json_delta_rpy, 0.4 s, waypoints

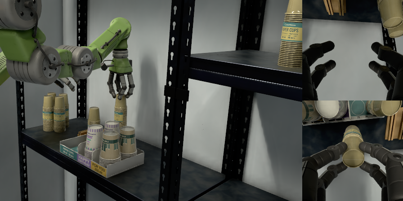R 623 -42 894, 6 -1 -100, 14 99 0, 18, tips 19 -15 146, 18 18 147, -18 19 146, -18 -17 146. L 559 203 905, 72 -1 -70, 2 100 0, 59, tips 18 38 147, 18 -37 147, -18 -38 147, -18 38 147. Base. Camera -327 -954 1215, 76 60 -25, 63 -77 5

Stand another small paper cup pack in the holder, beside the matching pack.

{"right": {"position": {"x": -57.7, "y": 21.1, "z": 63.8}, "rotation": {"roll": 0.1, "pitch": 0.5, "yaw": 3.4}, "grip": 0.02, "thumb": {"thumb_x": -0.2, "thumb_y": 4.0, "thumb_z": -1.4}, "index": {"index_x": 0.0, "index_y": -5.8, "index_z": -1.8}, "middle": {"middle_x": 0.0, "middle_y": -5.0, "middle_z": -1.3}, "ring": {"ring_x": 0.0, "ring_y": 6.0, "ring_z": -2.0}}, "left": {"position": {"x": -0.2, "y": 0.0, "z": 0.0}, "thumb": {"thumb_x": 0.0, "thumb_y": 0.2, "thumb_z": 0.0}, "index": {"index_x": 0.0, "index_y": -0.4, "index_z": 0.0}, "middle": {"middle_x": 0.0, "middle_y": -0.4, "middle_z": 0.0}, "ring": {"ring_x": 0.0, "ring_y": 0.3, "ring_z": 0.0}}, "base": {"forward": 0.1, "left": 0.1, "turn_left": 0.0}}
